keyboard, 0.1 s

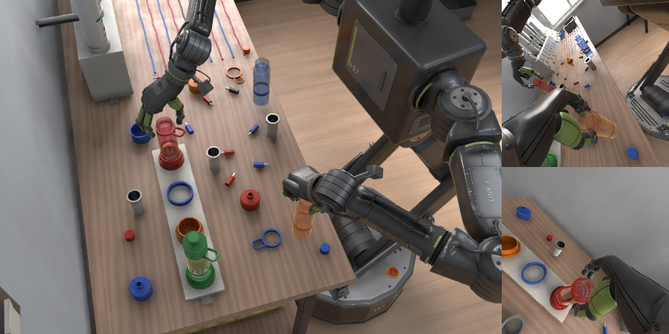R -209 962 819, 1 100 0, -89 1 -46, 59, tips 15 10 124, 24 84 125, 6 84 125, -10 40 66, -21 39 59. L 129 974 609, 0 100 0, 44 0 -90, 34, tips 15 -22 125, 24 -71 125, 6 -70 126, -10 -40 66, -22 -38 60. Base. Camera 1120, 0 81 58, 100 0 0

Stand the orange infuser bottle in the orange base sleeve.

L> x16 thumb 1 -7 -2 index -1 2 0 middle 0 3 -1 ring 0 0 -2 little 0 0 -1
